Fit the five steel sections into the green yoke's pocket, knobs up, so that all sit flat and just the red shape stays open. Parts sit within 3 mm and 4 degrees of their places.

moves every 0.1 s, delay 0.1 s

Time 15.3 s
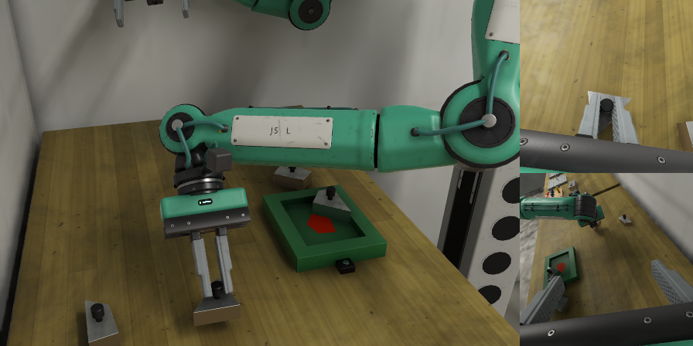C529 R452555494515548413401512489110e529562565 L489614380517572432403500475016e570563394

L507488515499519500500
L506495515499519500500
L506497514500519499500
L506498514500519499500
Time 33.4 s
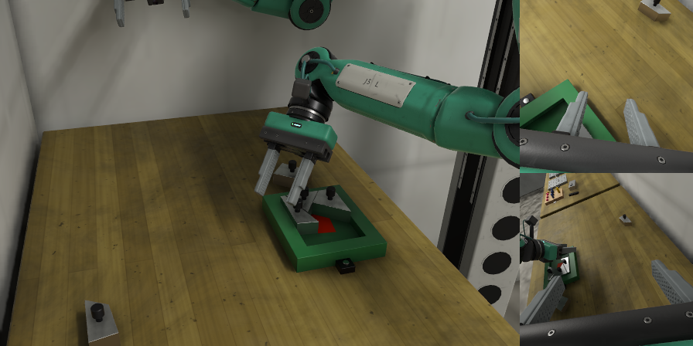C529 R452555495515547413401512489110e529562565 L503609421461571441416500555046e583557381

L462499466500512501500
L463499467499512501500
L463499467499512501500
L463498467499513501500
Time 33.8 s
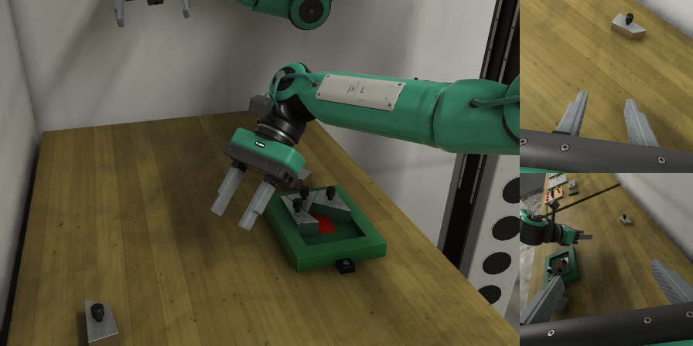C529 R452555495515548413401512489110e529562565 L488609408452570447426500567046e580550373

L463499467499513501500
L463501467500512501500
L463502467500512501500
L463503467499512501500
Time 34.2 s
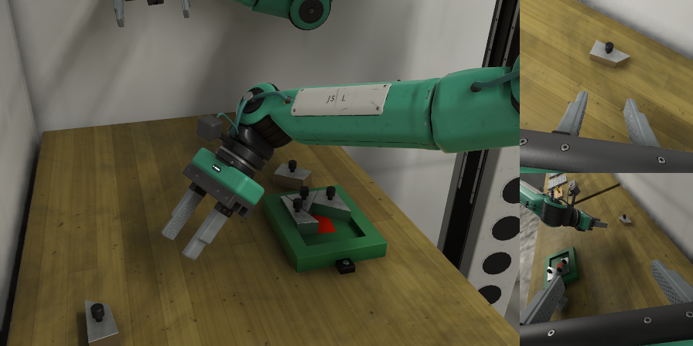C529 R452555495515548413401512489110e529562566 L471609393442569457440500580046e576541366

L464504469499512501500
L469504472500511501500
L475504477500509501500
L484503486500506500500
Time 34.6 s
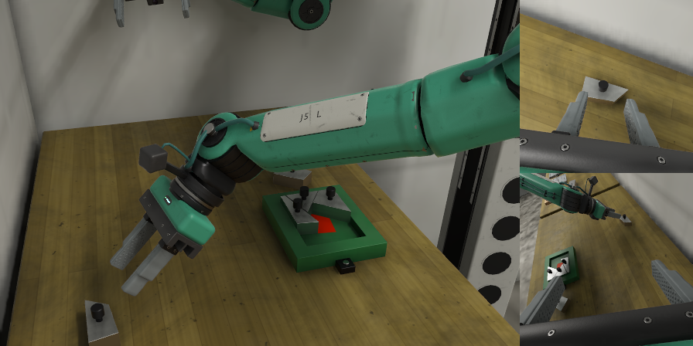C529 R452555495515548413401512489110e529562566 L456612379435568466454500589046e571536363

L493501494500503500500
L498499499
hold
hold
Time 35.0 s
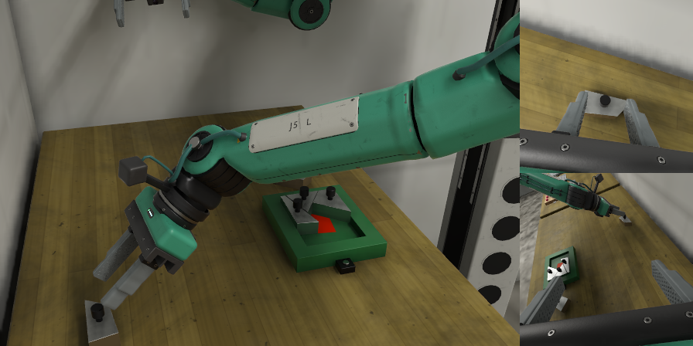C529 R452555495515548413401512489110e529562566 L453612376434568469458500591046e569535362

hold
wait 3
L502498502
hold
hold
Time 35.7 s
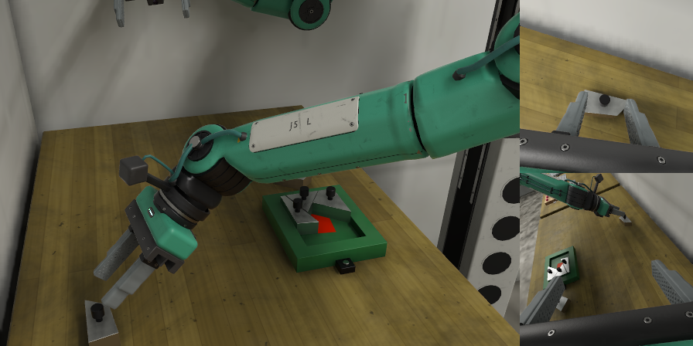C529 R452555495515548413401512489110e529562566 L453612377434568469458500591046e569535363

hold
L499503500
L497507499
L494511499
L493513498499500500492
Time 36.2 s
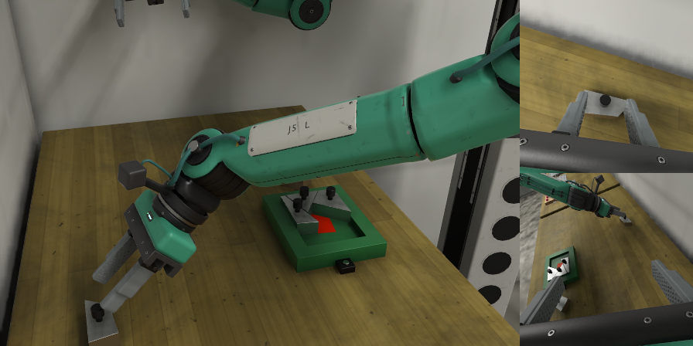C529 R452555495515548413401512489110e529562566 L452614376434568469458500591046e568536363

L494513497
L496511498500500500489
L498507499
L500503501
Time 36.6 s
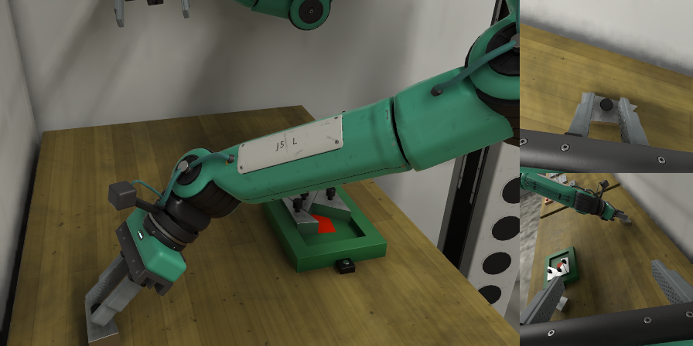C529 R452555495515548413401512489110e529562566 L449620375434568469458500591030e565539367

L501500501
hold
L501499501500500500470
hold
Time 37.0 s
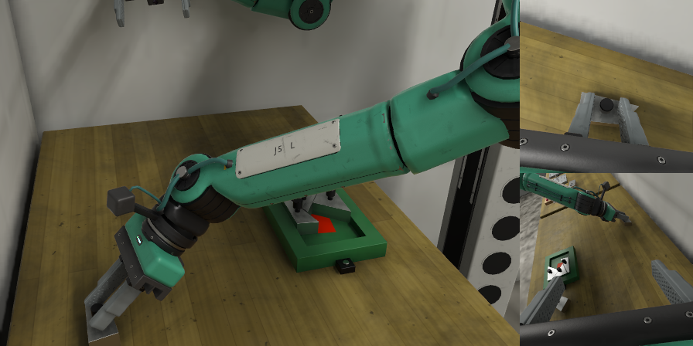C529 R452555495515548413401512489110e529562566 L449621375434568469458500591030e565540368

hold
hold
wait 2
L504495503
L508489506
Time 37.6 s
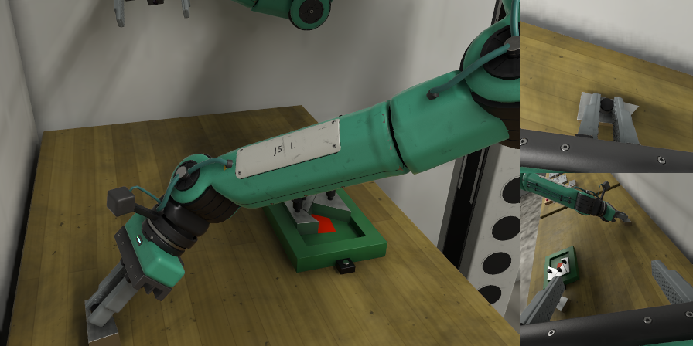C529 R452555495515548413401512489110e529562566 L449621375434568469458500591016e564540368

L518478511500501501500
L529470519500502501500
L540470525499503501500
L544476528500503501500
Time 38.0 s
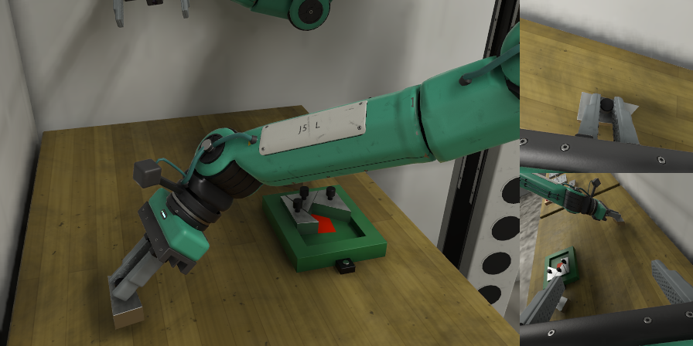C529 R452555494515548413401512489110e529562566 L458613381433568470460500591016e571535362

L546487529500503500500
L545494529500503500500
L545498529500503501500
L546498529500503501500
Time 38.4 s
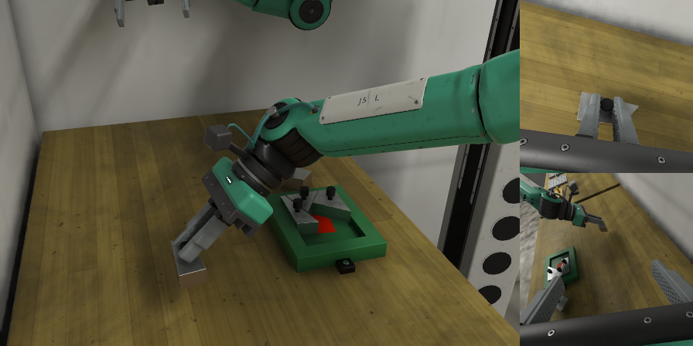C529 R452555495515548413401512489110e529562566 L478609392432568473464500593016e582530357

L547498530500503500500
L547497529
L547498529499502500500
L546499530500503500500
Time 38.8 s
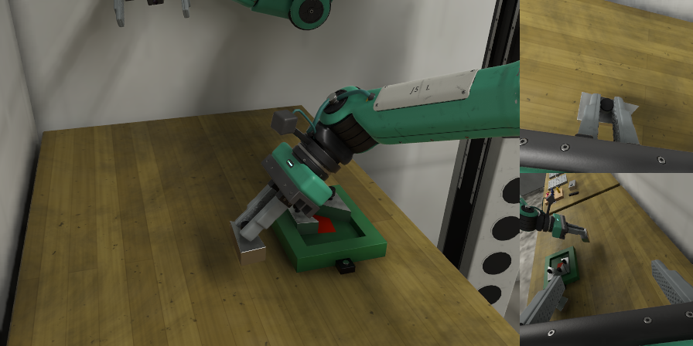C529 R452555495515548413401512489110e529562566 L498609404431568476467500594016e590529355

L546499529500503500500
L546500529500503500500
L546501529500503500500
L545501528500503500500
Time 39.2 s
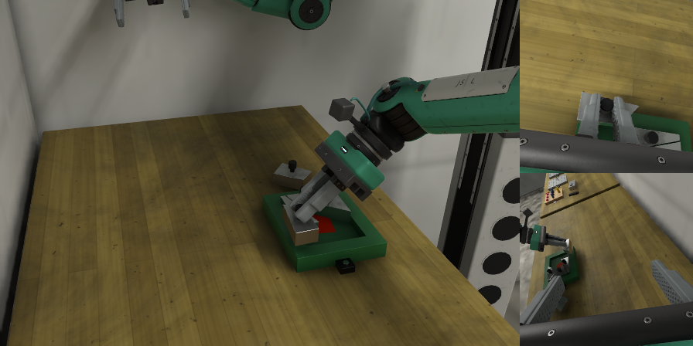C529 R452555495515548413401512489110e529562566 L518609417430568479471500596016e598530356

L540501525500502501500
L534501522500502501500
L523501515
L512500507
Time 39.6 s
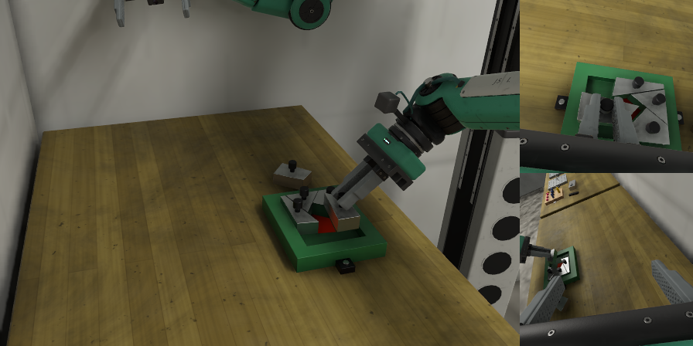C529 R453555495515548413401512489110e529562566 L534611427429568482475500597016e606533359

L505499503
hold
L501498502
hold
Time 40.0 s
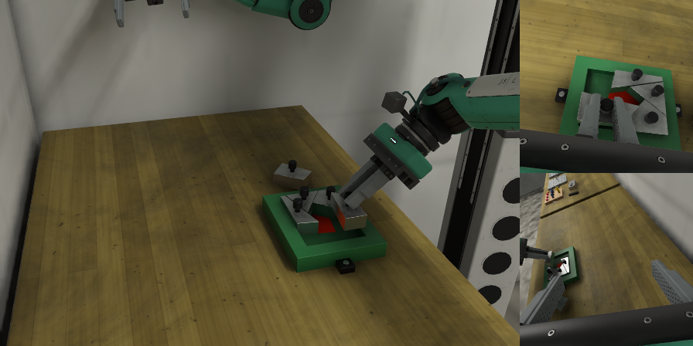C529 R452555495515548413401512489110e529562565 L536611428429568482475500597016e607534360

hold
L501500501
L501502501
L501502501500501500500
L501501501
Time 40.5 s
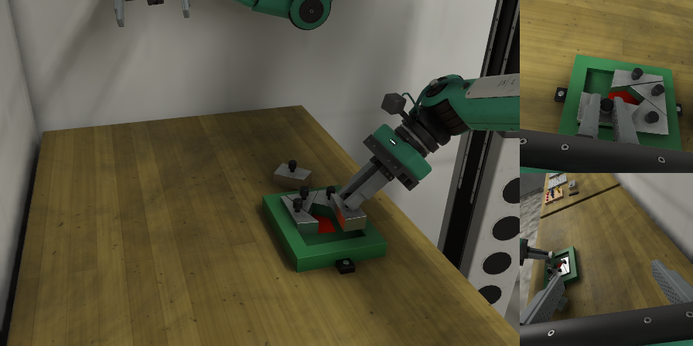C529 R452555495515548413401512489110e529562565 L536612428429568482475500597016e607534360

L501502501
L501503501
L501505501
L502506501
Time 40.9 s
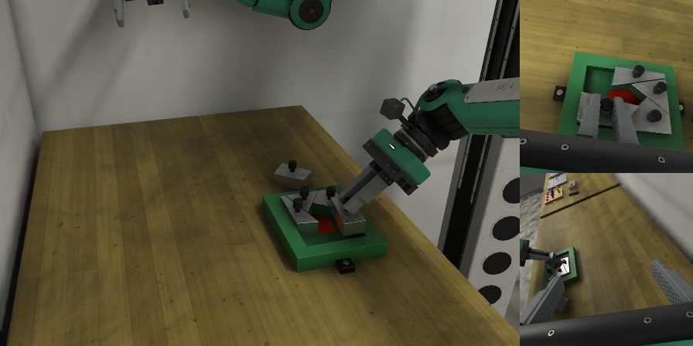C529 R452555495515548413401512489110e529562566 L535614428429568482476500597016e607535361

L503507501
L503506501
L503505501
L503503501
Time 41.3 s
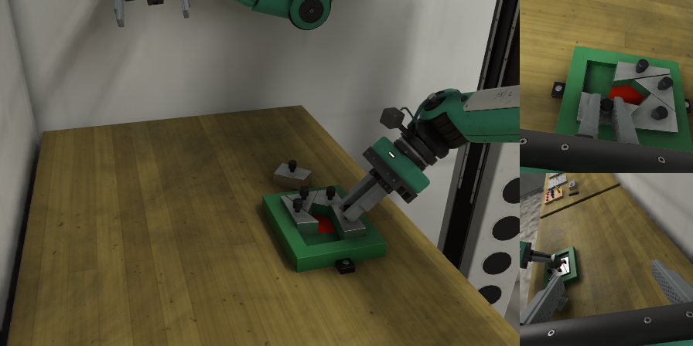C529 R452555495515548413401512489110e529562566 L536617428429568483476500597016e607536362

hold
hold
L501501501500500500513
hold
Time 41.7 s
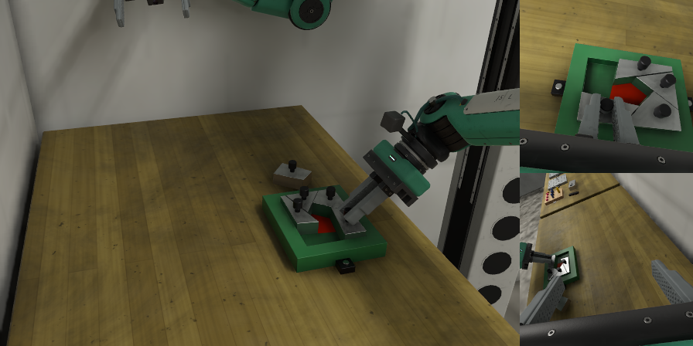C529 R452555495515548413401512489110e529562566 L536618428429568482476500597016e608536362

hold
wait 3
L501496501
L501492501
L501485502
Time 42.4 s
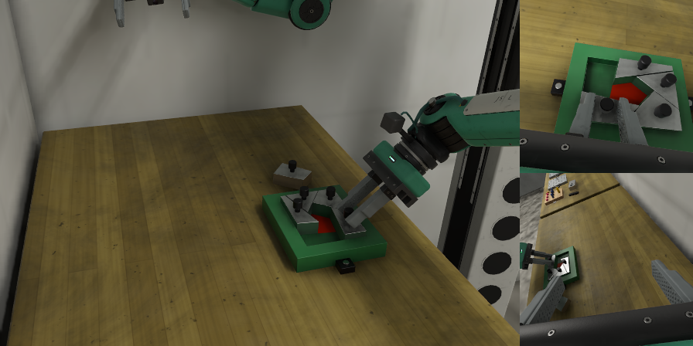C529 R452555495515548413401512489110e529562565 L536618428429568482476500597029e608536362

L500480503
L498483510500503499500
L494489519500506499500
L490494533500510499500
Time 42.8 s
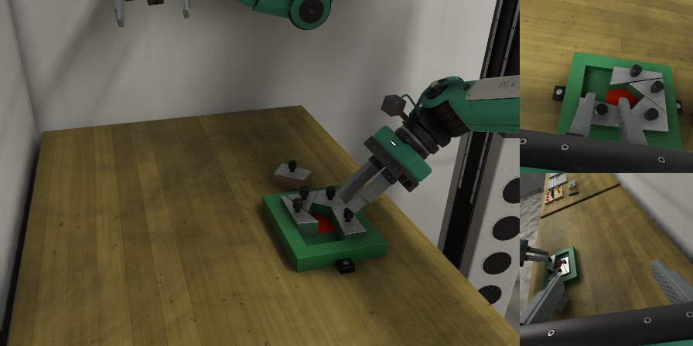C529 R452555495515548413401512489110e529562565 L536612429429569484477500597029e607534360

L486498544500513498500
L484499550500515498500
L484500552500516498518
L484502552500516498500
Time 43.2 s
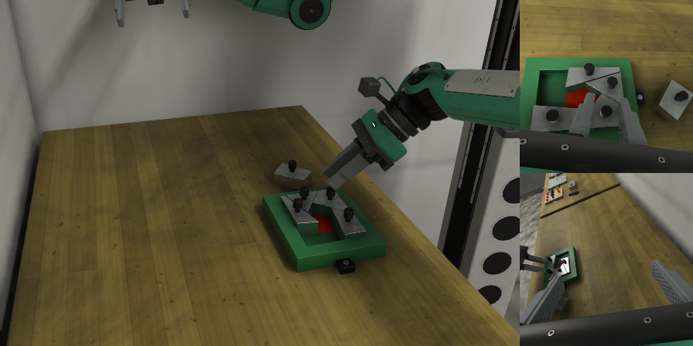C529 R452555495515548413401512489110e529562565 L530611446429570496495501600029e602543366

L485503551500516497500
L486503545500515497500
L488502538500512498500
L493502525500508499500
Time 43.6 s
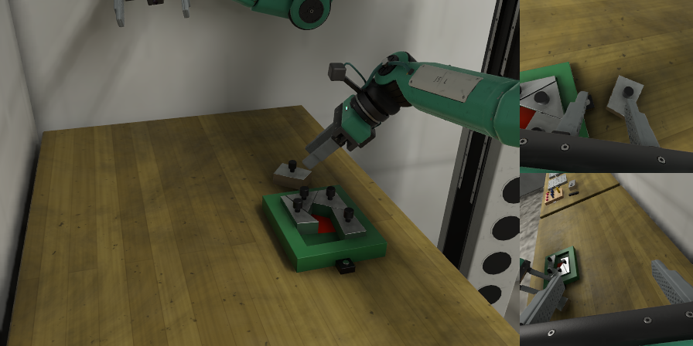C529 R452555495515548413401512489110e529562565 L523612468433573512519501598047e592553376

L497500513
L500500505501502500500
hold
L501499500500500500500
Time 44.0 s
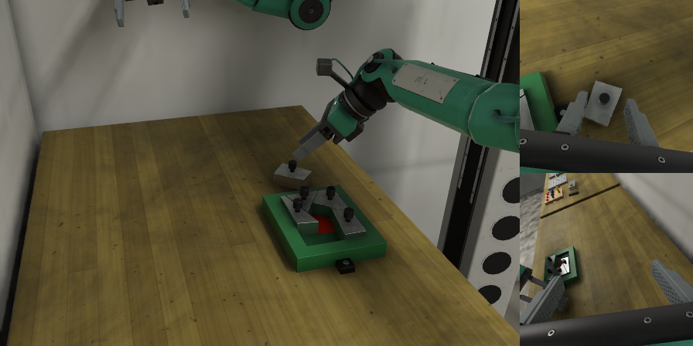C529 R452555495515547413401512489110e529562565 L520613475435574517526500596047e588556379

L501499500
hold
hold
hold
L501500500
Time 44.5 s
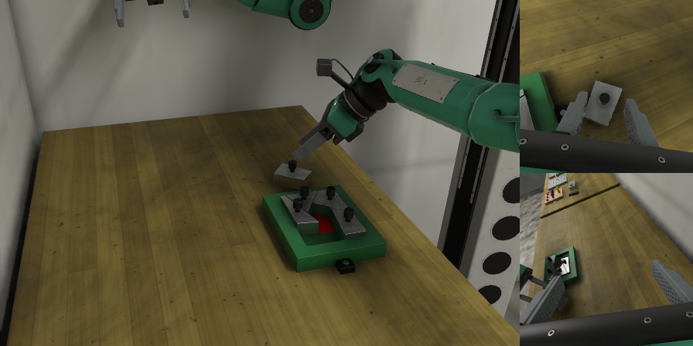C529 R452555495515547413401512489110e529562565 L520613475435574517526500596047e588556379

hold
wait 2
L499503501
L497507501
L495512502
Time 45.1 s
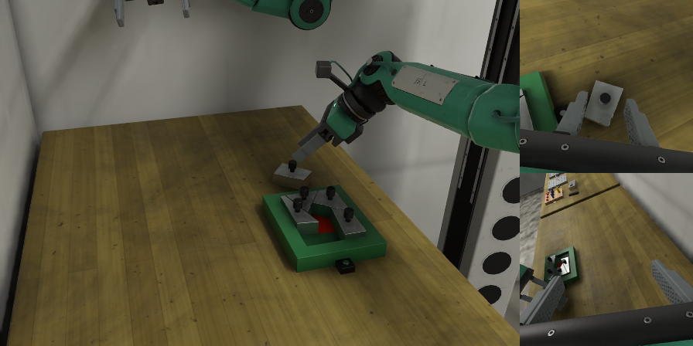C529 R452555495515547413401512489110e529562565 L520614475435574517526500596047e588556379

L493514503500500500492
L493513503
L495511503500500500492
L498508502
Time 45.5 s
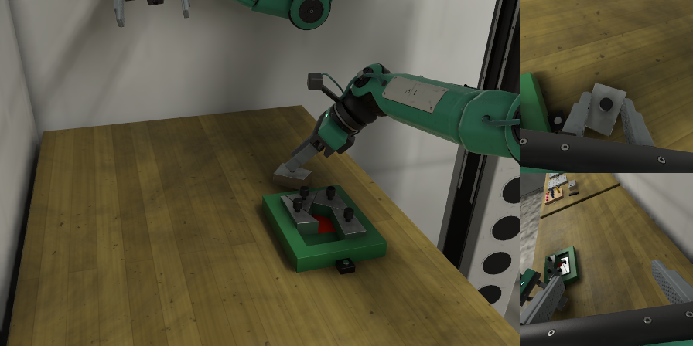C529 R452555495515548413401512489110e529562565 L517620476435574517526500596030e586558381

L500504501
L501502500
hold
hold
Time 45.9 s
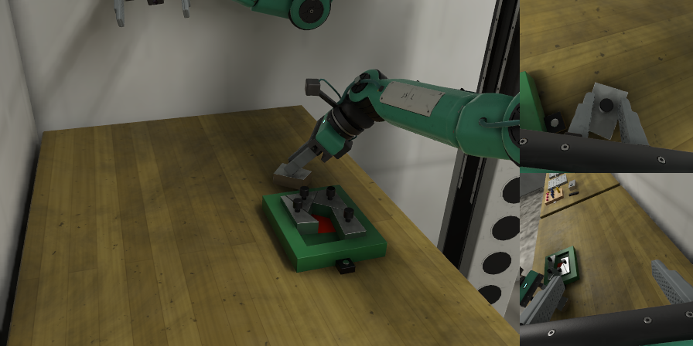C529 R452555495515547413401512489110e529562565 L516622476435574517526500596030e586558382

L501499501500500500470
hold
hold
hold
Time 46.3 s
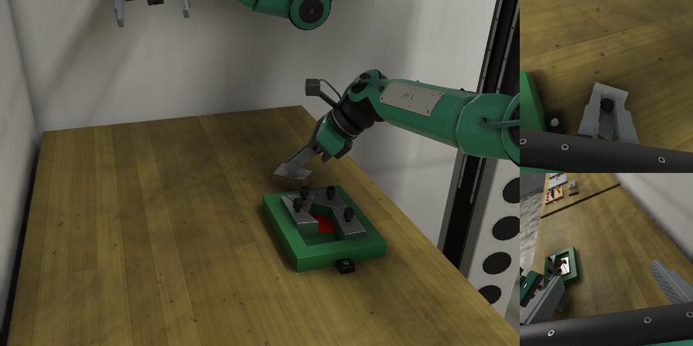C529 R452555495515547413401512489110e529562565 L516622476435574517526500596015e586558382

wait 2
L501495500
L501491499500499500500
L502481493500497500500
L504473484500494501500
L506467471500490501500
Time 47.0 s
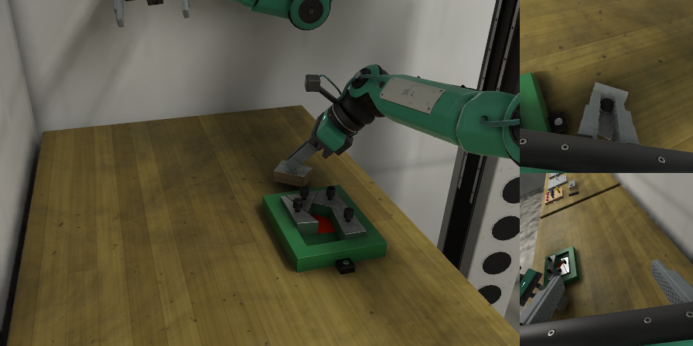C529 R452555495515547413401512489110e529562565 L516618474435574516524500597015e586557381

L508467461500486501500
L508471454500483501500
L509477452500482500500
L509485451500482500500
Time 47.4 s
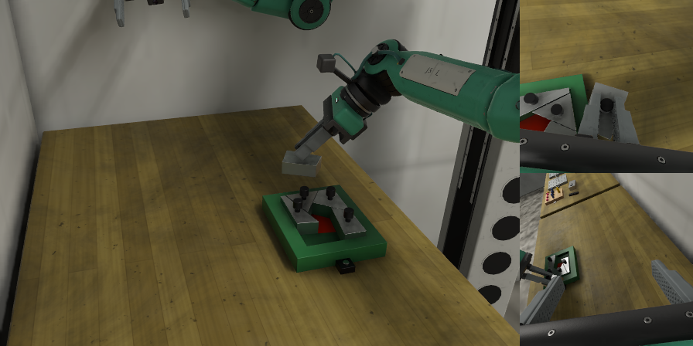C529 R452555495515547413401512489110e529562565 L519606458433574503505500600015e592550372

L508494451500482501500
L508501451500481501500
L509505452499482500500
L509509459499485500500
